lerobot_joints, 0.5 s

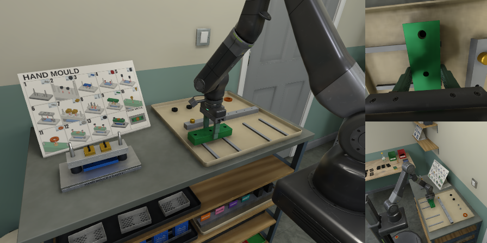R joints -22 49 96 0 35 -68, 508 112 35, 0 0 -100, 100 0 0, 56. Torso joints 539. Base. Camera -113 575 499, 77 -42 -48, -46 -89 3
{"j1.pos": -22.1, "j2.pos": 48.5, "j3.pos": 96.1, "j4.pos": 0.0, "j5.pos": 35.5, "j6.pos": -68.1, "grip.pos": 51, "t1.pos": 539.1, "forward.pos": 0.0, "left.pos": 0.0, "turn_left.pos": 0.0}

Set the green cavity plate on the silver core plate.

{"j1.pos": -24.4, "j2.pos": 40.6, "j3.pos": 94.2, "j4.pos": 0.0, "j5.pos": 45.4, "j6.pos": -65.8, "grip.pos": 42, "t1.pos": 539.2, "forward.pos": -0.1, "left.pos": 0.0, "turn_left.pos": 0.0}
